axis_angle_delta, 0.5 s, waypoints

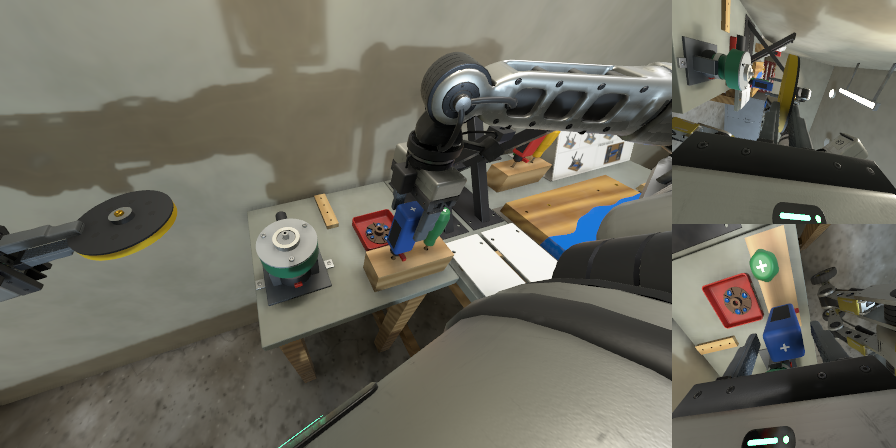R 286 -293 203, 0 0 -100, -98 22 0, 71. L 452 170 260, -8 -100 0, 0 0 100, 13. Base. Head -30 48. Camera 108 -39 498, 58 -33 -74, -50 -87 0

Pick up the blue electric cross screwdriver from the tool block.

right position: 0.0 0.0 -4.8; rotation: 0.21 -0.88 0.42 0.2
left position: 0.0 0.0 0.1; rotation: -1.00 -0.07 -0.01 0.2; gripper: 0.0
base: 0.0 0.0 0.0
